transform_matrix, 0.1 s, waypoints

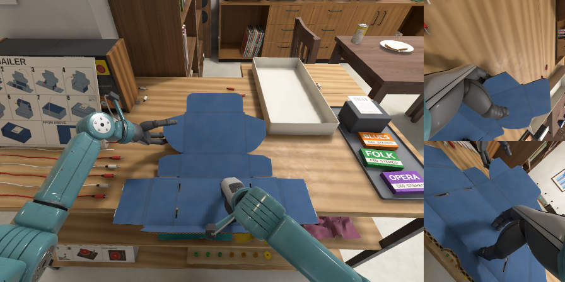R 426 -47 17, 5 1 -100, 98 17 5, 60, tips 19 9 124, 21 84 125, 4 84 125. L 642 126 105, 37 -93 -8, -29 -20 94, 62, tips 15 -9 125, 21 -85 125, 4 -87 126. Base. Head 0 46. Camera 152 0 554, 70 0 -72, 0 -100 0
right matrix: -0.169 0.984 0.050 0.426 0.986 0.169 0.007 -0.047 -0.001 0.050 -0.999 0.017; gripper: 0.060; thumb: 0.019 0.009 0.124; index: 0.021 0.084 0.125; middle: 0.004 0.084 0.125
left matrix: 0.884 -0.289 0.368 0.642 0.320 -0.200 -0.926 0.126 0.341 0.936 -0.085 0.105; gripper: 0.062; thumb: 0.015 -0.009 0.125; index: 0.021 -0.085 0.125; middle: 0.004 -0.087 0.126
base: 0.000 0.000 0.000
head: 0.000 0.800

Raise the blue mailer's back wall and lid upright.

right matrix: -0.167 0.986 -0.022 0.424 0.986 0.167 0.004 -0.048 0.007 -0.021 -1.000 0.009; gripper: 0.061; thumb: 0.019 0.010 0.124; middle: 0.003 0.087 0.126
left matrix: 0.883 -0.289 0.368 0.641 0.321 -0.200 -0.926 0.125 0.342 0.936 -0.084 0.118; gripper: 0.059; thumb: 0.016 -0.009 0.124; index: 0.021 -0.083 0.125; middle: 0.004 -0.083 0.125
head: 0.001 0.801
